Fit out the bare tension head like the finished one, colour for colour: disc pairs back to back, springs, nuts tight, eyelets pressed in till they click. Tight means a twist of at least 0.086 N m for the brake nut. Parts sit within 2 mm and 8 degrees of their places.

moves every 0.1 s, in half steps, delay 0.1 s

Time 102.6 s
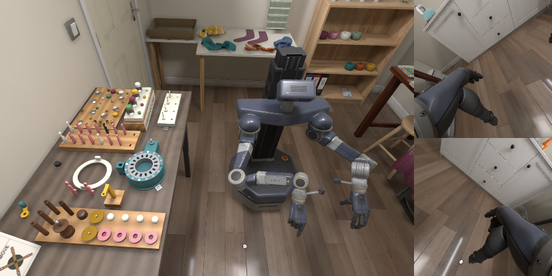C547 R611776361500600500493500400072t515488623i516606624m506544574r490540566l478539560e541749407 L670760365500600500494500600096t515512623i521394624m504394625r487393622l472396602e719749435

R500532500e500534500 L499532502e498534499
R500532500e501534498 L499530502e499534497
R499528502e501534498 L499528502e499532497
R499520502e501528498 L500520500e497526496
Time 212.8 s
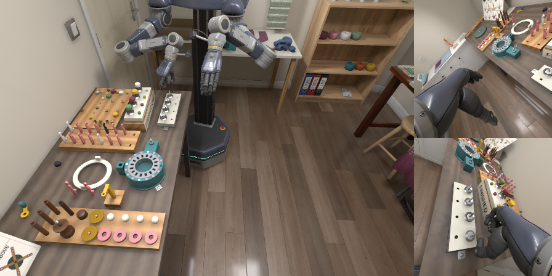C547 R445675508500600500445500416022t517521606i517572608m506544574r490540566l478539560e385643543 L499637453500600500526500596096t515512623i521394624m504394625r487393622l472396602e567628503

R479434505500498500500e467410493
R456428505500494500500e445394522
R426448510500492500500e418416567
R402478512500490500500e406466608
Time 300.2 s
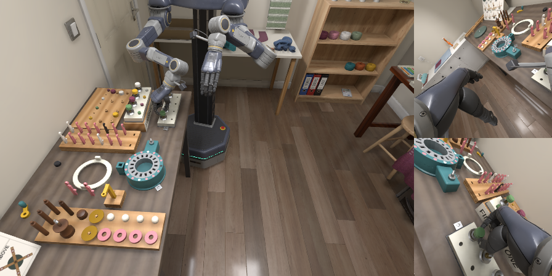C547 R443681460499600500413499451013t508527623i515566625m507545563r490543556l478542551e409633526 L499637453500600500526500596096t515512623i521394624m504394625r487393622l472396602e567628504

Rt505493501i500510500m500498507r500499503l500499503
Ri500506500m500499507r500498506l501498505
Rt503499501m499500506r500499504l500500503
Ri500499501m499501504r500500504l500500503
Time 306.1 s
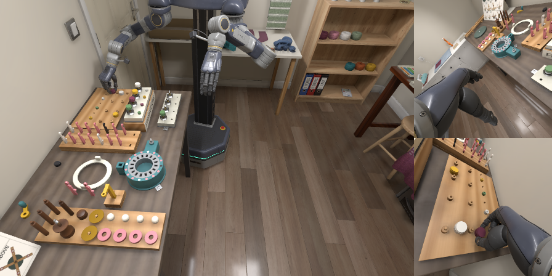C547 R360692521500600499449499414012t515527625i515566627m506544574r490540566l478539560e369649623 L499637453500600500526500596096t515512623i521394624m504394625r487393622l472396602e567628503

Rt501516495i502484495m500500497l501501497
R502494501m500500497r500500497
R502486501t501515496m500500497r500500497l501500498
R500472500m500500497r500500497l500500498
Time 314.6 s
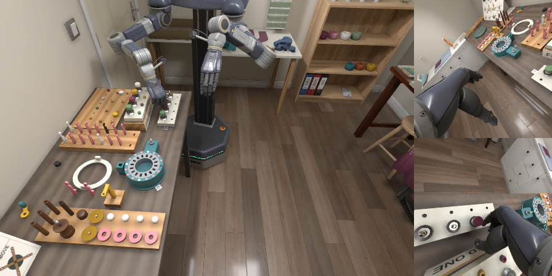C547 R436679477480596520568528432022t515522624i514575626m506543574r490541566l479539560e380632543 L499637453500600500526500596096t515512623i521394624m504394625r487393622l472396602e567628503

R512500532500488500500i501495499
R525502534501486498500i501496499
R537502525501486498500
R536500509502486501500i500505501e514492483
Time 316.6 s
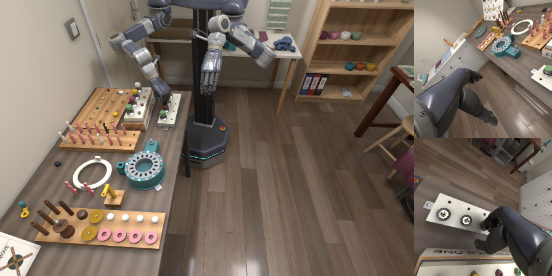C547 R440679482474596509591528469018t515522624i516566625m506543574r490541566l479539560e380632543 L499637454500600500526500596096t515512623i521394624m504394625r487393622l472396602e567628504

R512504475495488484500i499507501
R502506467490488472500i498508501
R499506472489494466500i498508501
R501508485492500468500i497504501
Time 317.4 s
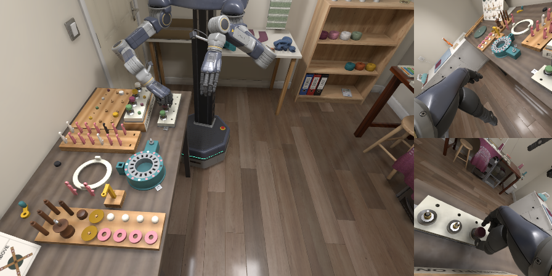C547 R444681476500600500597500477021t515522624i515573626m506543574r490541566l479539560e382643546 L499637453500600500526500596096t515512623i521394624m504394625r487393622l472396602e567628503

Rt500503501i500494500
Rt500504500i500496500
R499498502t500504500i500495500
Rt500505500i500495500
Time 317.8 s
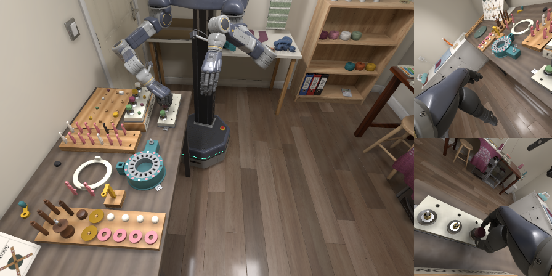C547 R444681476500600500597500477016t515525624i515568625m506543574r490541566l479539560e382643546 L499637453500600500526500596096t515512623i521394624m504394625r487393622l472396602e567628503

Ri500495500
Rt500501500i500498500
Rt501506498i501493498m500500499r500500499l500500499
Rt501511497i502488496m500500497r500500497l500500497
R499500502500502500500t501514496i502485495
R499498502500512500500m500500497r500500497l501500497e493496505
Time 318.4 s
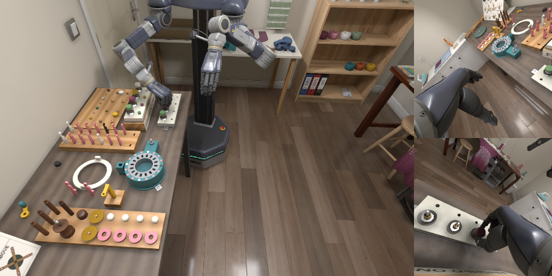C547 R444681476500600500597500477012t515528624i515565625m506544572r490541564l479539558e382642546 L499637453500600500526500596096t515512623i521394624m504394625r487393622l472396602e567628503

R498498504500528500500t501514496m500500497r499500497
R498498504500556500500i502486496m500500497l501501498
R499498502500580500500m500500497r500500497l500500498
R499498502500590500500e486518529
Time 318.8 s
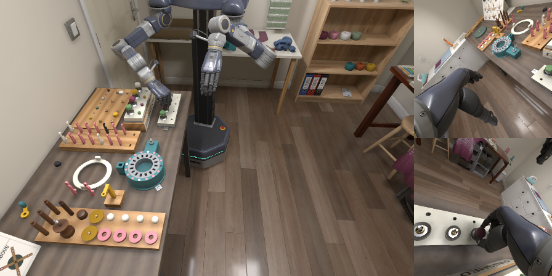C547 R444681476500600501585501448011t512528624i516565625m507544569r490541560l479540555e379643549 L499637453500600500526500596096t515512623i521394624m504394625r487393622l472396602e567628503

R499498502498590499500t506514497m500500497r500501497l500500498
R497498501500592500500
R496500500500594500500t509514497m500500497l500501498
R495498502499598502500e534506466
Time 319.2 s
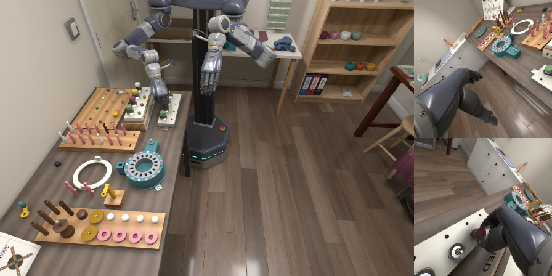C547 R445681476500600501534500406011t510528624i516565625m507544566r490541557l479540553e378646553 L499637453500600500526500596096t515512623i521394624m504394625r487393622l472396602e567628504

R495498504500604500500t511514496m500501498r500501499l500501499
R502498505500600500500e563504443
R507498504500582500500
R512498502500560500500
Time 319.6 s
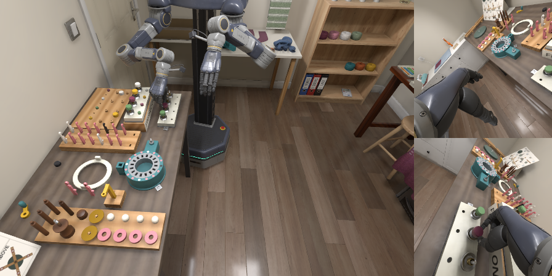C547 R442681476500600500461500408006t510531623i516561624m507545563r490542557l478541551e387648545 L498637453500600500526500596096t515512623i521394624m504394625r487393622l472396602e567628503

R513498501500538500500t511511497i501492497r499501499l500501499
R512496500500522500500
R512496500500510500500
hold
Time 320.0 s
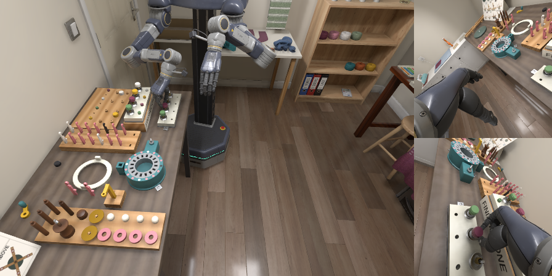C547 R442681477500600500438500421006t509532623i516561624m507545563r490543556l478542551e395649540 L499637453500600500526500596096t515512623i521394624m504394625r487393622l472396602e567628503

hold
Rt510507499i501494499
Rt503502500i500498500
Rt500499500i500501500
Rt501498500i500502499
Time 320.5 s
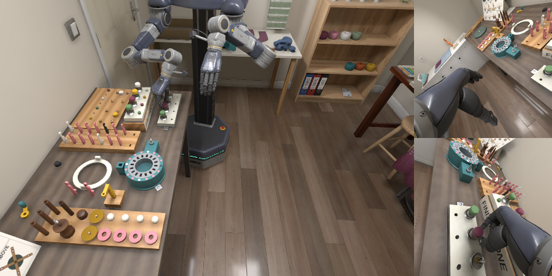C547 R443681477499600500438499422007t508532623i515562625m507545563r489543556l478542551e395649539 L499637453500600500526500596096t515512623i521394624m504394625r487393622l472396602e567628503

Rt502497500i500502499
Rt502495500i500503500
Rt506489501i500509501m500499505r500499502l500499501
Rt507489501i500511501m500500506r500498506l501498505
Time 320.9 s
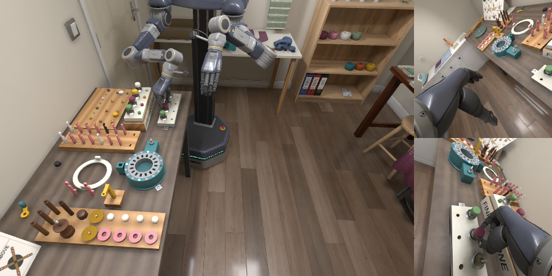C547 R444681476500600500438499421015t508526623i515567625m507545563r489543556l478542551e396649539 L499637453500600500526500596096t515512623i521394624m504394625r487393622l472396602e567628504

Rt505494501i500507500m500500506r500499504l501498504
Ri500502500m500500506r501497504l501499506
Rr500499505
Rm500500503l500499504
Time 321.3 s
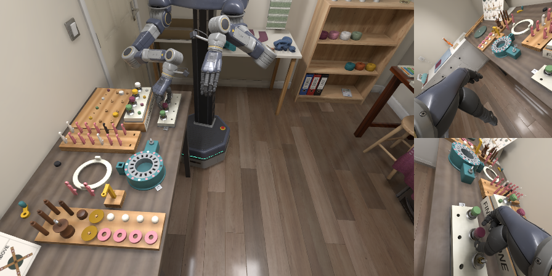C547 R444681476500600500438500421027t514518624i515576625m507544572r490540562l479540557e396649539 L499637453500600500526500596096t515512623i521394624m504394625r487393622l472396602e567628504

R499496502r500501503l500500502
R499486502e496488495
R499470502r500500501
R498446504500496500500
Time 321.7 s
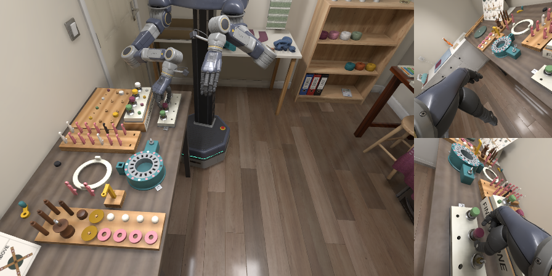C547 R444679476500600500439500421026t514518624i515575625m507544574r490540566l478539559e396648538 L499637453500600500526500596096t515512623i521394624m504394625r487393622l472396602e567628503

R494428503500490500500
R477422501500480500500
R456428496500470500500e450462516
R435446494500464500500
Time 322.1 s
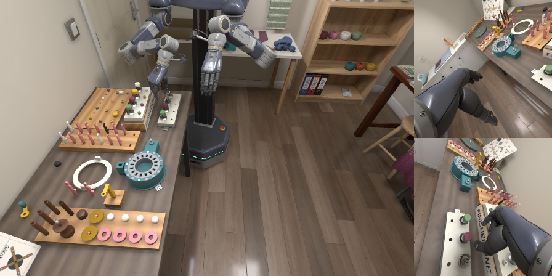C547 R440664476500600500448500415026t514518624i515575625m507544574r490540566l478539560e393642537 L499637453500600500526500596096t515512623i521394624m504394625r487393622l472396602e567628503

R419464494500464500500
R413480493501464498500
R411488492500464500500
R409490491500464500500e452502558
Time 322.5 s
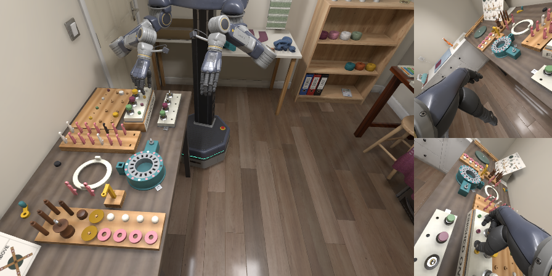C547 R423657474500600500473500404026t514518624i515575625m507544574r490540566l478539560e379639547 L499637453500600500526500596096t515512623i521394624m504394625r487393622l472396602e567628504

R411490492500464500500e459500553
R411490492498464499500e470502545
R412492490498464499500e478500536
R412494490499464502500
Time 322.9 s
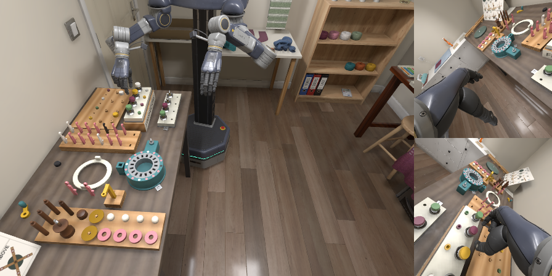C547 R403655471501600500500500400026t514518624i515575625m507544574r490540566l478539560e370639558 L499637453500600500526500596096t515512623i521394624m504394625r487393622l472396602e567628503

R414498491499464502500
R417516493500464500500
R428540494500464500500
R454564497499464502500
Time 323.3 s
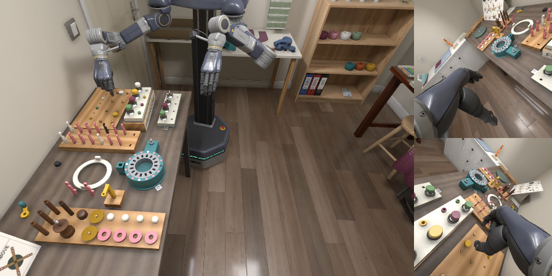C547 R384657469501600500527500404026t514518624i515575625m507544574r490540566l478539560e367639563 L499637453500600500526500596096t515512623i521394624m504394625r487393622l472396602e567628503

R478580499499464502500
R493586501499464502500e515526494
R499582502499466502500e516522493
R501570503499472502500e515518490
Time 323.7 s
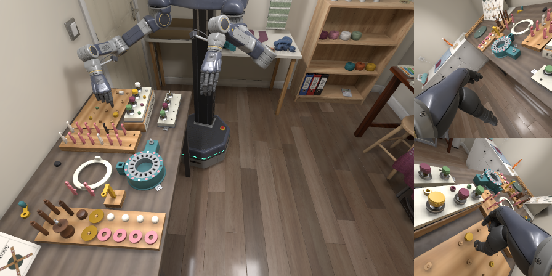C547 R379675468500600500552500415026t514518624i515575625m507544574r490540566l478539560e370644563 L499637453500600500526500596096t515512623i521394624m504394625r487393622l472396602e567628503

R501552503500482500500
R502526501500492500500
R502508501
hold
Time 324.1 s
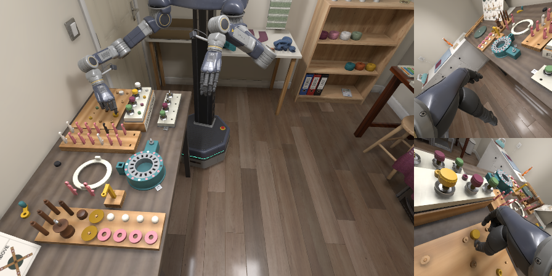C547 R379685468500600500562500421026t514518624i515575625m507544574r490540566l478539560e372647561 L499637453500600500526500596096t515512623i521394624m504394625r487393622l472396602e567628503

hold
R501500503
R501516503
R501530503
R503530504
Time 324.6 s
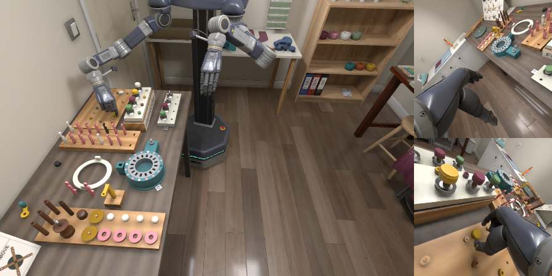C547 R379687468500600500561500421026t514518624i515575625m507544574r490540566l478539560e373648562 L499637453500600500526500596096t515512623i521394624m504394625r487393622l472396602e567628503

R503522504
R501512503
hold
hold
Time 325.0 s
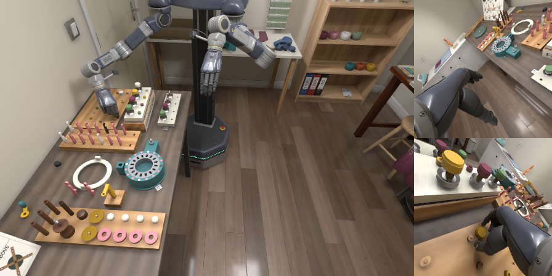C547 R379692468500600500561500421026t514518624i515575625m507544574r490540566l478539560e374651562 L499637453500600500526500596096t515512623i521394624m504394625r487393622l472396602e567628503

hold
Rt501505500i500496500
hold
Ri500495500
Rt500503500i500496500
Rt500503500i500496500
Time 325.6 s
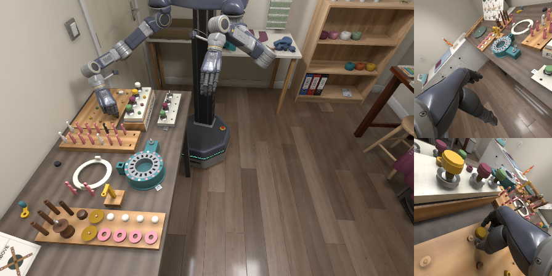C547 R379692468500600500561500421020t515523624i515571625m507544574r490540566l478539560e374651562 L499637453500600500526500596096t515512623i521394624m504394625r487393622l472396602e567628503

Rt500503500i500495500
Rt500504500
Ri500495500
Rt499500500i500499500
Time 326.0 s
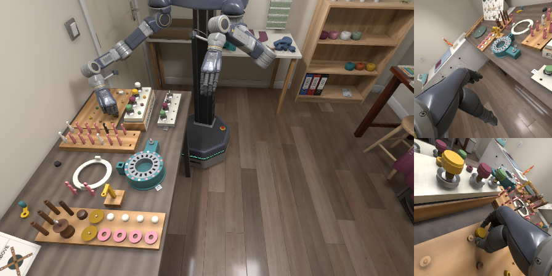C547 R379692468500600500561500421014t515526624i515566625m507544574r490540566l478539560e374651562 L499637453500600500526500596096t515512623i521394624m504394625r487393622l472396602e567628503

Rt500505499i501494498r500500499l501500499
Rt501511497i502489496m500500497r500500497l501500497
Rt502514496i502487496
R502494501m500500497r500500497l501500497
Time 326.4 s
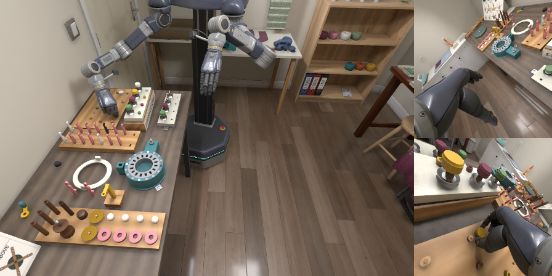C547 R379692468500600500561500421013t515526624i516564625m507544573r490540565l479539558e374651562 L499637453500600500526500596096t515512623i521394624m504394625r487393622l472396602e567628503

R502486501m500500497r500500497
R502472501m500500497l500500498
R501456503m500500497r500500497l500500498
R501434503500498500500
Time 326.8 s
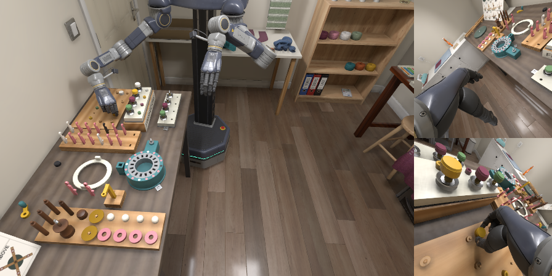C547 R379689468500600500561500421012t515528624i516564625m507544569r490540561l479540555e373650562 L499637453500600500526500596096t515512623i521394624m504394625r487393622l472396602e567628503

R501414503500494500500m500500497r500501497l500501498e485454485
R505400503500488500500e487444479
R509398505500478500500m500500497r500501498l500501498e493440471
R528408511500470500500e499446470
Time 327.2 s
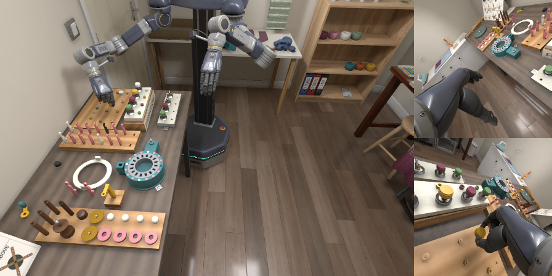C547 R379671468500600500565500424012t515528624i516564625m507544565r490541558l478540553e370641559 L499637453500600500526500596096t515512623i521394624m504394625r487393622l472396602e567628503

R556426522500466500500
R579452530500466500500m500501499r500501499l500501499
R593480535500468500500
R598498538501468498500
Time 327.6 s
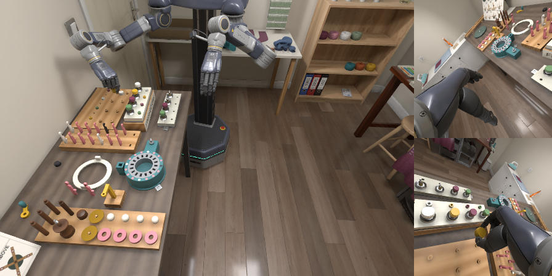C547 R390655472500600500581500442012t515528624i516564625m507545563r490541557l478541551e370634555 L499637453500600500526500596096t515512623i521394624m504394625r487393622l472396602e567628504

R598504538501468498500r499502499e512516491
R599504536500468500500
R601502537500468500500
R601502537501468498500
